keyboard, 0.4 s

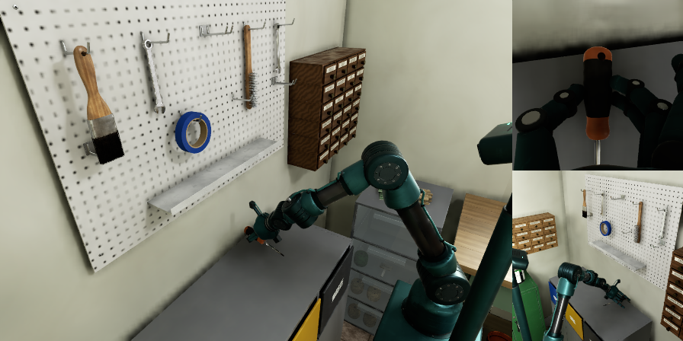R -25 808 984, -41 74 54, 70 -12 70, 25, tips 0 -23 144, 35 80 144, 12 20 146, -12 20 146, -35 85 142. Camera 878, -1 47 88, 100 3 0

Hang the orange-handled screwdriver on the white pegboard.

> d17 r35 w3 i1 j1 x15 thumb 0 -3 2 middle 0 2 1 ring 0 3 1 little 0 -6 3
